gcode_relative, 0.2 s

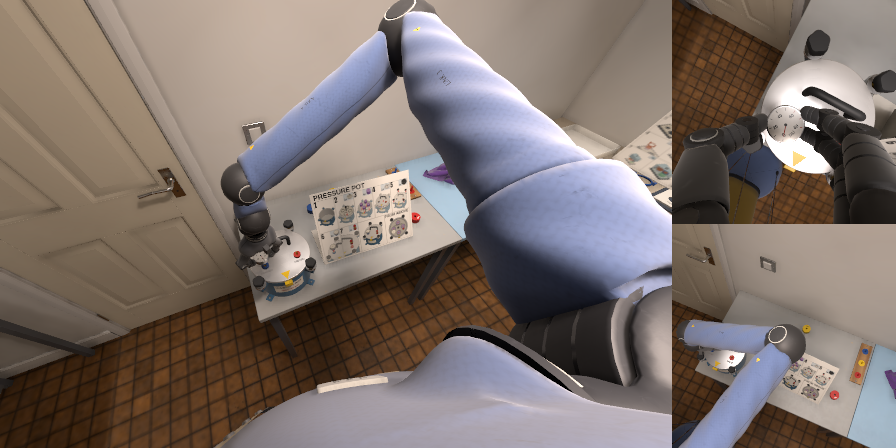R 625 64 208, 25 13 -96, 47 -88 1, 39, tips 0 -31 175, 15 30 177, -15 31 178. Base. Head -19 50. Camera 131 -29 906, 60 -21 -77, -33 -95 0

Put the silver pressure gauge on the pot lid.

G91 G1 X0.2 Y0.0 Z-1.0 A0.0 B0.0 C0.0 S24.5
